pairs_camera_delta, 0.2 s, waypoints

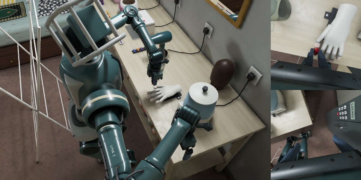R 176 216 871, 1 63 78, 27 75 -61, 110. L 116 -48 1353, 1 63 77, 39 71 -59, 16. Base. Camera 1117, -1 -63 -78

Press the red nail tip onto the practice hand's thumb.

R: position x=+0 y=+0 z=+0 | L: position x=+4 y=+6 z=+0 rotation rx=+0.1 ry=+0.7 rz=+1.0 grip=-16 | base forward=+0 left=+0 turn_left=+0.0
